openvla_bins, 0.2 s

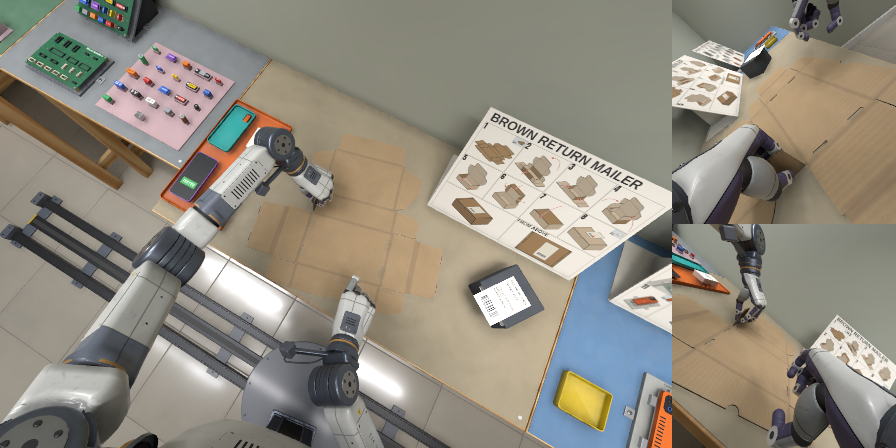R 33 175 759, 10 -6 99, 30 -95 -8, 30, tips 16 16 107, 16 78 108, 6 44 74, -10 40 66, -22 39 59. L -53 -64 878, -2 31 95, -90 -42 11, 0, tips 16 -39 123, 20 -52 125, 3 -49 125, -13 -48 121, -27 -49 109. Base. Camera 1645, 2 -31 -95

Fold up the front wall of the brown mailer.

128 128 128 128 128 128 80 128 128 128 128 128 128 128 128 128 128 128 128 128 128 128 131 118 131 128 129 129 0 128 128 128 128 128 128 128 128 128 128 128 128 128 128 128 128 128 128
